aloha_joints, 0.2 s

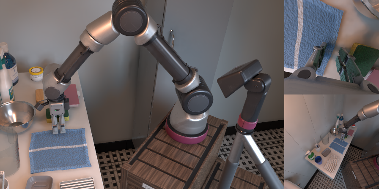R joints -38 35 108 0 37 -5, 723 197 847, -1 0 -100, 69 -73 -1, 40. Camera -19 971 1783, 35 -73 -58, -87 -49 9
[-0.667, 0.618, 1.882, 0.007, 0.647, -0.093, 0.35]

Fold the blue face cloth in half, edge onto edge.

[-0.671, 0.630, 1.892, -0.004, 0.620, -0.081, 0.23]
